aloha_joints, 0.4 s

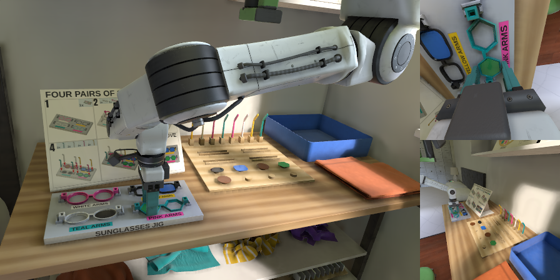R joints -111 83 119 95 -80 -62 94, 515 388 38, 0 0 -100, -99 -14 0, 51. Torso joints 462. Base. Camera -172 419 508, 90 -23 -37, -21 -97 9
[-1.937, 1.457, 2.076, 1.650, -1.398, -1.083, 1.640, 0.54, 0.462, 0.000, 0.000, 0.000]

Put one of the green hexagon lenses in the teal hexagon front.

[-1.992, 1.471, 2.088, 1.697, -1.386, -1.077, 1.648, 0.54, 0.462, 0.000, 0.000, 0.000]
